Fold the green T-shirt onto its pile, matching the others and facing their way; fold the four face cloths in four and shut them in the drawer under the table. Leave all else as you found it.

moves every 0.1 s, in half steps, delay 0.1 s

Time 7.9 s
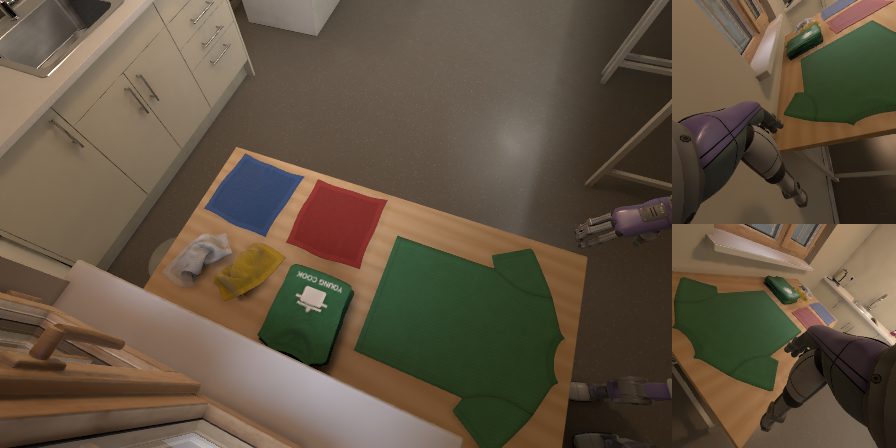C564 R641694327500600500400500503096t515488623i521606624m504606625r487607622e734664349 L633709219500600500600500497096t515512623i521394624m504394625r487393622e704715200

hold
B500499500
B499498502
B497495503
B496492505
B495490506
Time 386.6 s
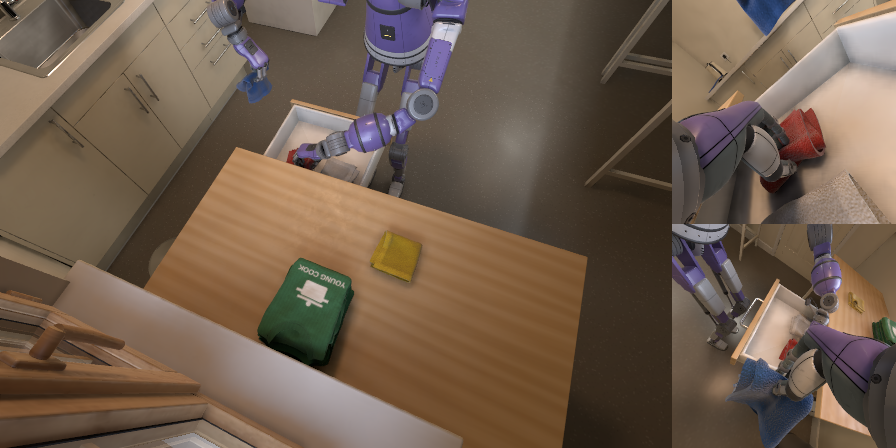C564 R416710503478597513582526449007t514528625i521551626m503550627r488548622e413649578 L452771449479598499590519462038t515480624i521426625m504428625r487427622e551706451

L500500500t500501500i500499500m500498500
hold
L502500498t500498500
L504500499
L504498499
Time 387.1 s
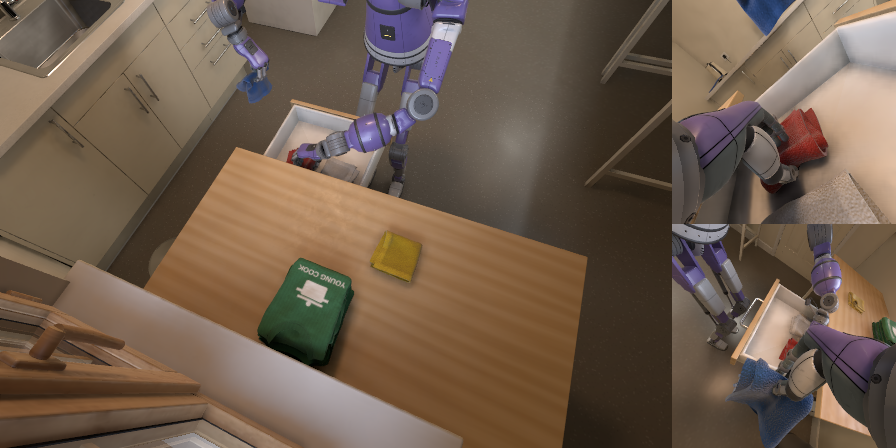C564 R416710503478597513582526449007t514528625i521551626m503550627r488548622e413649578 L452771448479598499590519462040t515481624i521425625m504426625r487425621e552706451

L506496497
L506494497500500498500
L506490497499500496500
L506486499499500496500
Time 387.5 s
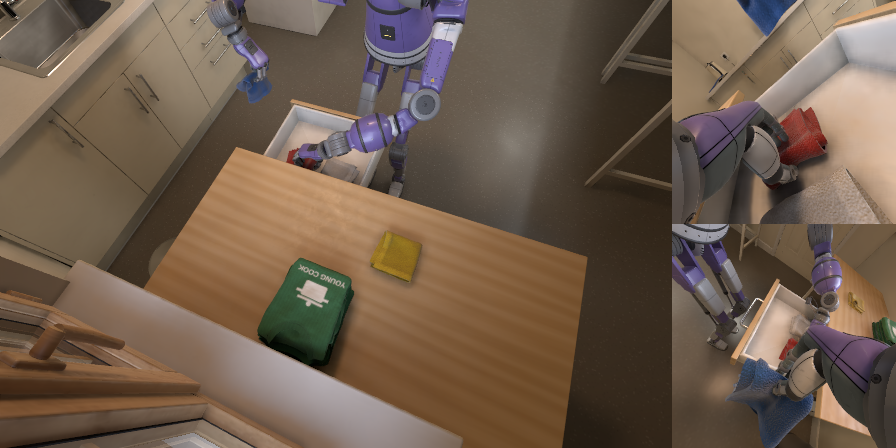C564 R416710503478597513582526449007t514528625i521551626m503550627r488548622e413649578 L453770448480598499591518462040t515481624i521425625m504426625r487425621e553705450

L506482499499500496500
L506476501499500494500
L508466501499502490500
L512448502500502488500e504466468
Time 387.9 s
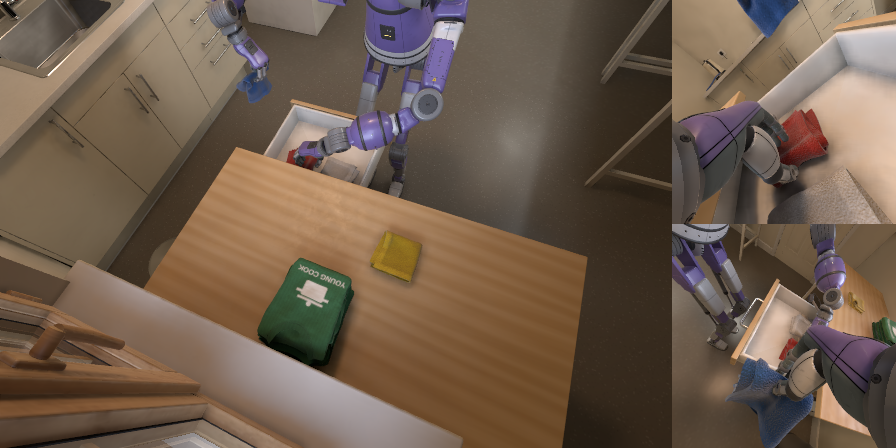C564 R416710503478597513582526449007t514528625i521551626m503550627r488548622e413649578 L455766448484599498591514462040t515481624i521425625m504426625r487425621e554702446

L518434502500500486500e509458465
L524436499502498488500e517464468
L529444494501498490500
L533448492503500492500
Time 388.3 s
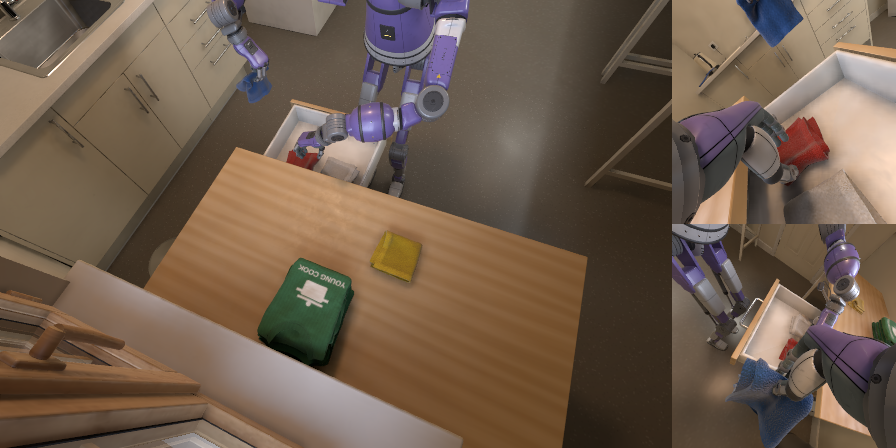C564 R416710503478597513582526449007t514528625i521551626m503550627r488548622e413650578 L460753448493600498592506462040t515481624i521425625m504426625r487425621e558695439

L534444491503500492500
L533448492503500492500
L529452492501498492500
L519468495
